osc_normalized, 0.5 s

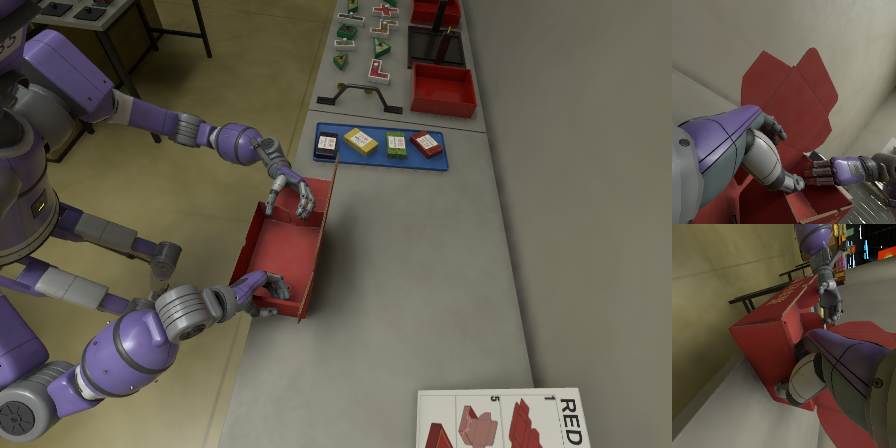R 620 -145 824, 63 -8 -78, 2 100 -9, 17, tips 16 37 122, 21 71 125, 4 67 124, -12 67 121. L 598 71 872, -6 -99 -12, -95 9 -29, 63, tips 19 -9 125, 21 -87 125, 4 -87 125, -12 -88 122. Base. Camera 739 -380 1528, -2 55 -83, 99 12 6

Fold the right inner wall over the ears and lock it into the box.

[0.006, -0.036, 0.013, 0.079, -0.101, 0.055, 0.99, 0.000, 0.019, -0.004, -0.002, -0.010, -0.004, 0.000, -0.009, -0.001, 0.000, -0.009, 0.000, 0.000, 0.000, 0.000, 0.000, 0.000, 0.000, -0.37, 0.000, 0.000, 0.000, 0.000, 0.000, 0.000, 0.000, 0.000, 0.000, 0.000, 0.000, 0.000, 0.000, 0.000, 0.000]
